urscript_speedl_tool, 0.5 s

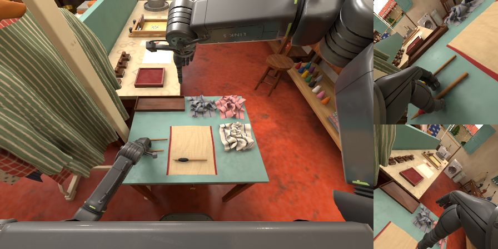R -20 307 442, 0 100 0, 0 0 100, 81, tips 13 -10 103, 18 89 104, 3 90 105, -11 90 102, -24 88 86. L -196 682 327, 0 100 1, 5 1 -100, 28, tips 13 -19 104, 20 -60 105, 5 -59 105, -8 -34 55, -18 -32 50. Base. Head 0 54. Camera 1499, 0 82 58, 100 0 0

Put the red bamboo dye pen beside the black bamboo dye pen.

speedl(in_tool([0.000, 0.000, 0.000, 0.00, 0.00, 0.00]), a=5) # right
rq_move(0) # right
set_thumb([0.000, 0.000, 0.000]) # right
set_index([0.000, 0.000, 0.000]) # right
set_middle([0.000, 0.000, 0.000]) # right
set_ring([0.000, 0.000, 0.000]) # right
set_little([0.000, 0.000, 0.000]) # right
speedl(in_tool([-0.001, 0.000, 0.002, 0.00, 0.00, 0.00]), a=5) # left
rq_move(193) # left
set_thumb([0.000, -0.008, 0.000]) # left
set_index([0.000, 0.008, 0.000]) # left
set_middle([0.000, 0.010, 0.000]) # left
set_ring([0.000, 0.000, 0.000]) # left
set_little([0.000, 0.000, 0.000]) # left
set_base([0.000, 0.000, 0.000])
set_head([0.00, 0.00])
